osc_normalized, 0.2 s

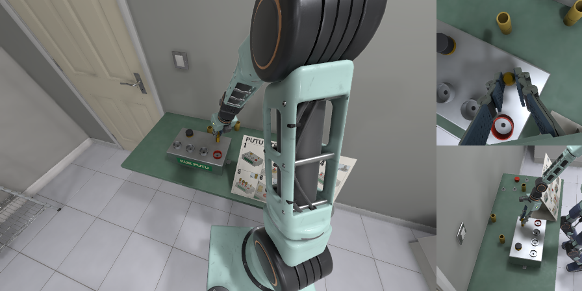R 537 162 162, 37 18 -91, 44 -90 0, 20. Camera -3 138 705, 65 3 -76, 4 -100 0

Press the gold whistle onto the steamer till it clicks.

[0.001, 0.000, -0.026, 0.000, 0.000, 0.000, 0.87]
